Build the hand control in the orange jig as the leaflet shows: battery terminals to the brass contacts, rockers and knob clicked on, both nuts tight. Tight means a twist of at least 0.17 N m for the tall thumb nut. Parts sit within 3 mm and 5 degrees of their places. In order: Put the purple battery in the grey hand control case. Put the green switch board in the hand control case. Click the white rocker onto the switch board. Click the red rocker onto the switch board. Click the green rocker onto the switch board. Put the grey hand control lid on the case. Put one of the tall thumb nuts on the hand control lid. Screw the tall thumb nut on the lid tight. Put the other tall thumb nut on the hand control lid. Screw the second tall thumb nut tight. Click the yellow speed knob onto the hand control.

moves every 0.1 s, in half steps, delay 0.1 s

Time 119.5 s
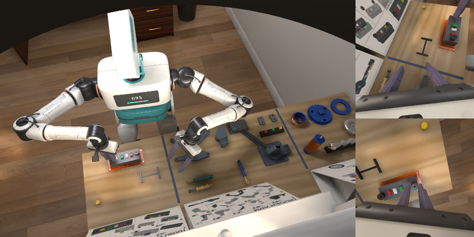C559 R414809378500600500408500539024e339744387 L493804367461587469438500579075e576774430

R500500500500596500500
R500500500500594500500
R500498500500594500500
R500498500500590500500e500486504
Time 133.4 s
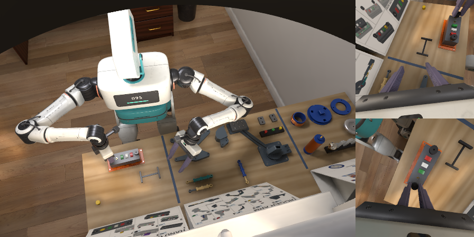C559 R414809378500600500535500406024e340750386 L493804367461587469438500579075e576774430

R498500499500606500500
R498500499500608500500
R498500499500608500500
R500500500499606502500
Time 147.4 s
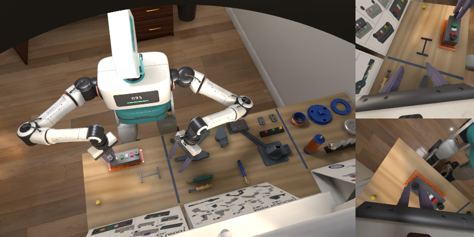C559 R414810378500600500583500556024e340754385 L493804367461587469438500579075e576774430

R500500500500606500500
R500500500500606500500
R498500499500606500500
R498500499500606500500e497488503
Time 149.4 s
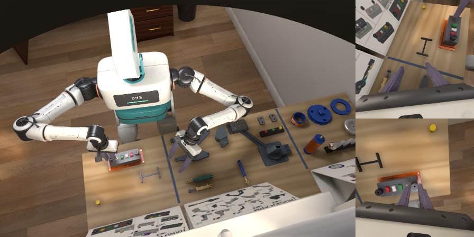C559 R414810378500600500404500527024e339745387 L493804367461587469438500579075e576774430

R500500500500608500500
R500500500500606500500e499486504
R500500500500606500500
R500500500500598500500
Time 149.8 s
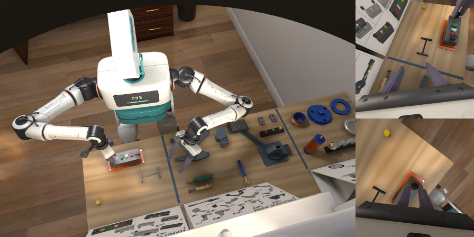C559 R414810378500600500453500588024e339742387 L493804367461587469438500579075e576774430

R500500500500562500500
hold
hold
hold
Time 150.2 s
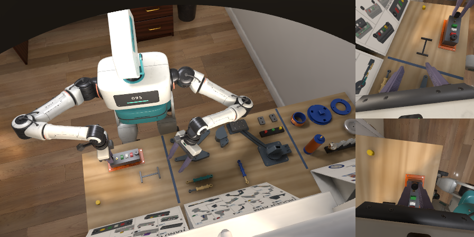C559 R414810378500600500479500598024e339742387 L493804367461587469438500579075e576774430

R500500500500500500510
R500500500500500500507
hold
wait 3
R500500500500492500500
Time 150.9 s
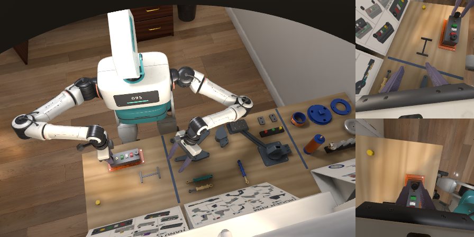C559 R414810378500600500479500598031e339742387 L493804367461587469438500579075e576774430

R500500500500478500500
R500500500500456500500
R500500500500428500500
R500500500500412500500e500500500
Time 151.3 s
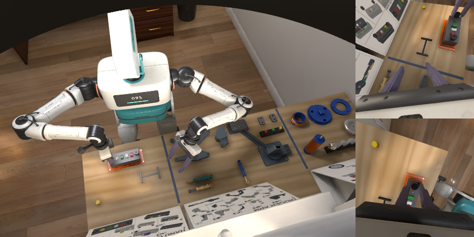C559 R414810378500600500448500585031e339743387 L493804367461587469438500579075e576774430

R500500500500406500500
R500500500500406500500
R498500499500406500500
R500500500500404500500
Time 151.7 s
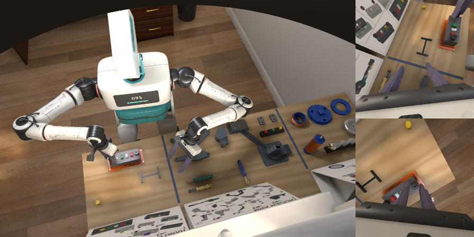C559 R414810378500600500405500531031e339745387 L493804367461587469438500579075e576774430

R500500500500404500500
R500500500500406500500
R500500500498406499500e497502501
R500500500498428499500
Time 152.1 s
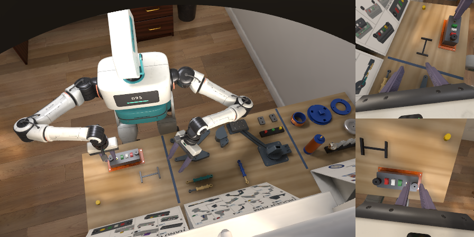C559 R414810378500600500408500460031e339746386 L493804367461587469438500579075e576774430

R500500500500466500500
hold
hold
R500500500500514500479
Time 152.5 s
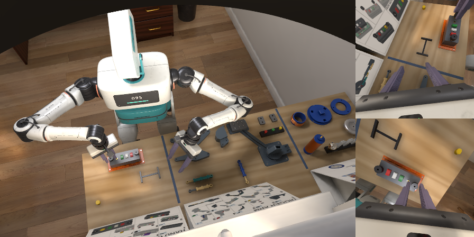C559 R414810378500600500415500447031e339746386 L493804367461587469438500579075e576774430

R500500500500534500500
R500500500500564500500
R500500500500590500500
R500500500500600500500e501486503
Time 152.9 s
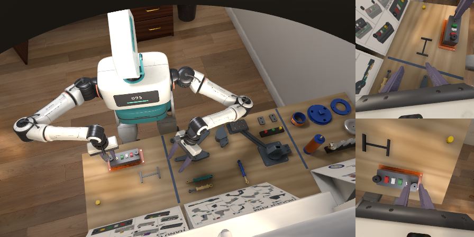C559 R414810378500600500401500489024e339746386 L493804367461587469438500579075e576774430

R500500500500602500500
R498500499500604500500
R498500499500598500500
R498500499500562500500
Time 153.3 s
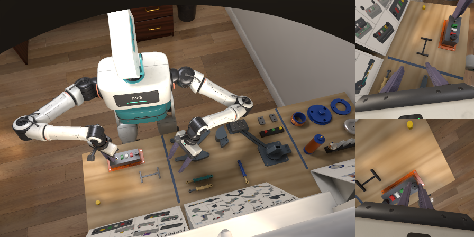C559 R414810378500600500420500560024e339744387 L493804367461587469438500579075e576774430

hold
hold
hold
R500500500500532500500
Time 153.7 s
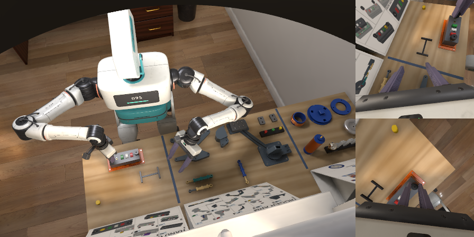C559 R414810378500600500426500567024e339744387 L493804367461587469438500579075e576774430

R500500500500562500500
R500500500500568500500
R500500500500562500500e501488503
R500500500500548500500
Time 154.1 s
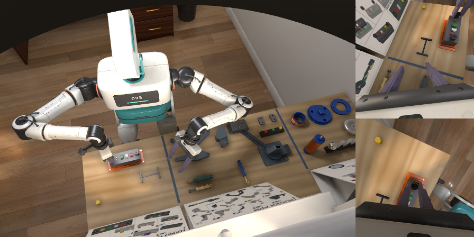C559 R414810378500600500463500593024e339743387 L493804367461587469438500579075e576774430

R500500500500532500500
R500500500500518500500
hold
hold
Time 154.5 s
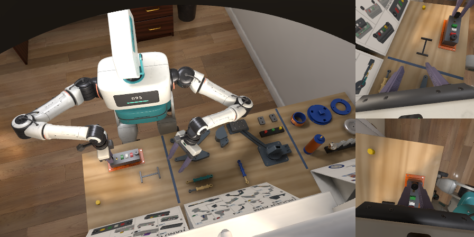C559 R414810378500600500477500597024e339742388 L493804367461587469438500579075e576774430

R500500500500500500512
hold
hold
hold
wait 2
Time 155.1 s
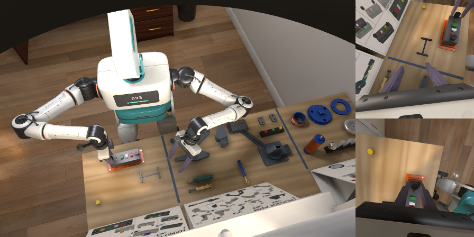C559 R414810378500600500477500597036e339742388 L493804367461587469438500579075e576774430

R500498500500474500500
R500498500500444500500
R500496500500418500500
R500496500500400500500
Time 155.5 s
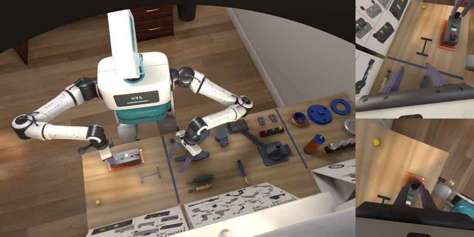C559 R414809378500600500443500582036e339743387 L493804367461587469438500579075e576774430

R500496500500392500500e501504498
R501494498500398500500
R498478495497434501500
R494464487496472500500
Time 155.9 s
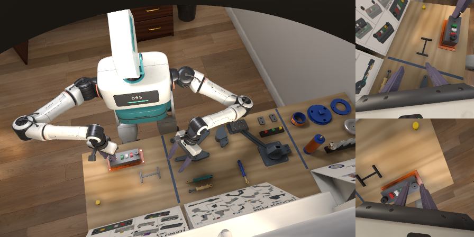C559 R414807378500600500404500527036e339744387 L493804367461587469438500579075e576773430

R489472466490482498500
R484490447486476497500
R483498436484472498500
R481500435484470498500
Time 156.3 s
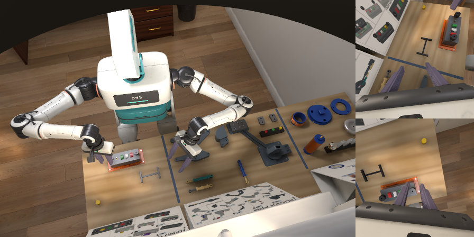C559 R411803367502600491401503510036e336744390 L493804367461587469438500579075e576773430

R481500435484470498500
R481498435482470497500
R483498436482470497500
R483498436482470497500e480506520
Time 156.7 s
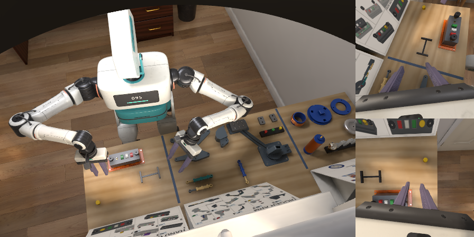C559 R407803353507598479401505486036e332747393 L493804367461587469438500579075e576773430

R481498435482470497500
R483496436482468497500
R483498436482470497500
R484502439482470497500
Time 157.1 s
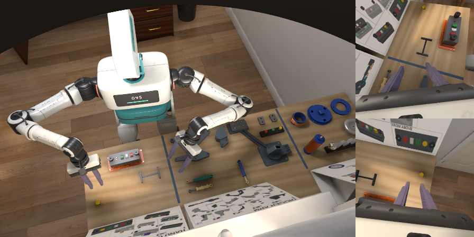C559 R403802339515594470407503463036e328749397 L493804367461587469438500579075e576773430

R487518442484474498500
R491536450487478500500
R495542468492488499500
R500536487496496499500
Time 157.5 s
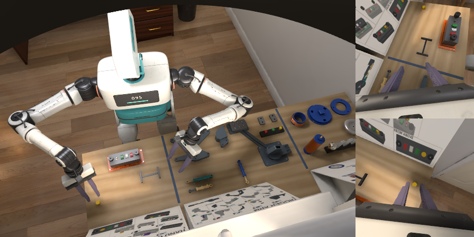C559 R401809329521591464414500449036e327753398 L493804367461587469438500579075e576773430

R503522497
R503510499
hold
hold
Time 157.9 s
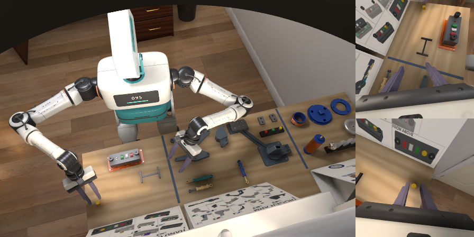C559 R401812328522591464414500449036e327754398 L493804367461587469438500579075e576773430

hold
R503514499500500500503
R504530495500498500500
R505538493
R504536495
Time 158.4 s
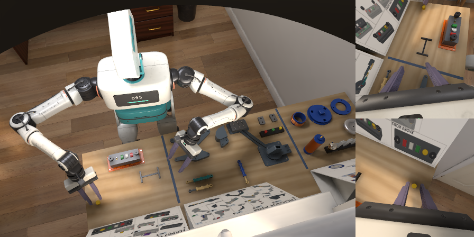C559 R402816328522591464415500448039e327756397 L493804367461587469438500579075e576773430

R503530497
R501522496e501502496
R501512498e499498497
Re500498500
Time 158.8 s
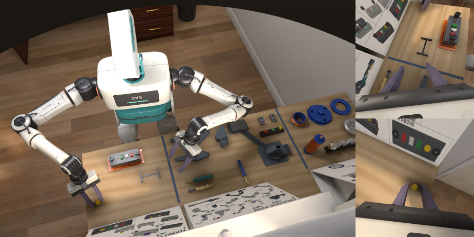C559 R402822327522591464415500448039e328757397 L493804367461587469438500579075e576774430

hold
hold
R500502500500500500461
hold
hold
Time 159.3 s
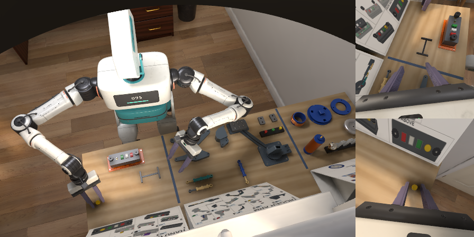C559 R402822327522591464415500448039e328757397 L493804367461587469438500579075e576774430

hold
hold
hold
hold
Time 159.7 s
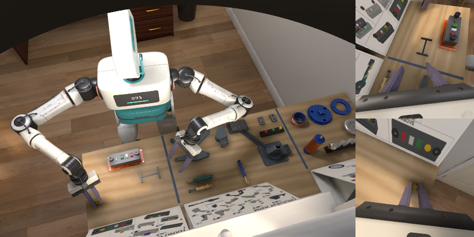C559 R402822327522591464415500448020e328757397 L493804367461587469438500579075e576774430

hold
R497474503
R495448507
R496424516500496500500
R501414526500490500500
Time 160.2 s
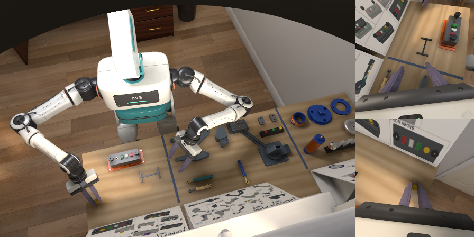C559 R402815328522591464415500448020e327754398 L493804367461587469438500579075e576774430

R509424538500478500500
R515448546502468501500
R520472548502464501500
R522486549500464500500
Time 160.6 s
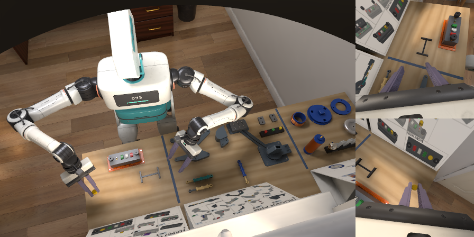C559 R404800337528591468426500433020e324751402 L493804367461587469438500579075e576774430

R522492549500464500500
R522496551500464500500
R522498549502464501500e492494510
R522498549503464499500
